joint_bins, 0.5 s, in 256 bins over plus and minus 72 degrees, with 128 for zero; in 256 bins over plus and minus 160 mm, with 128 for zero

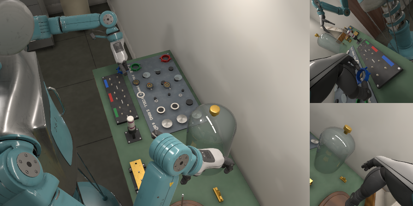R joints 36 32 -7 125 32 -109 24, 478 -284 218, 0 0 -100, 100 0 0, 96, tips 15 -12 123, 21 106 124, 4 106 125. L joints 18 56 -15 95 92 -78 -80, 407 347 46, 10 1 -100, -5 100 1, 23, tips 17 -20 107, 17 -73 108, 6 -45 65. Torso joints 324. Base. Camera 261 -584 955, 18 61 -77, 94 -33 -4

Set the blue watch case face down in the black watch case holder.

128 128 128 128 128 128 128 255 128 128 128 128 128 128 128 128 128 109 131 133 139 127 140 127 21 128 128 128 128 128 128 128 127 127 128 128 128 128
